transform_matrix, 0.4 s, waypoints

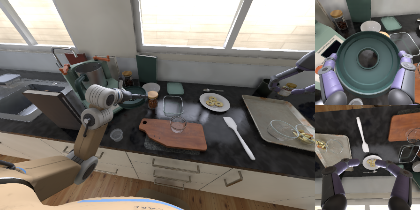R 483 -323 344, 17 0 -98, 0 100 0, 34, tips 0 -26 130, 0 25 130. L 503 269 209, 82 3 -58, 3 -100 0, 126, tips 0 83 141, 0 -82 141. Base. Head 14 43. Camera 98 20 559, 71 18 -69, 25 -97 0
right matrix: -0.985 -0.001 0.174 0.483 0.000 1.000 0.004 -0.323 -0.174 0.004 -0.985 0.344; gripper: 0.034; thumb: 0.000 -0.026 0.130; index: 0.000 0.025 0.130
left matrix: 0.578 0.034 0.816 0.503 0.024 -0.999 0.025 0.269 0.816 0.005 -0.578 0.209; gripper: 0.126; thumb: 0.000 0.083 0.141; index: 0.000 -0.082 0.141
base: 0.000 0.000 0.000
head: 0.250 0.752

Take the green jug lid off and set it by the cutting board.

right matrix: -0.985 -0.001 0.174 0.483 0.000 1.000 0.003 -0.323 -0.174 0.003 -0.985 0.344; gripper: 0.035; index: 0.000 0.025 0.131
left matrix: 0.611 -0.157 0.776 0.462 -0.100 -0.988 -0.121 0.196 0.785 -0.004 -0.619 0.150; thumb: 0.000 0.062 0.148; index: 0.000 -0.047 0.150
head: 0.247 0.751
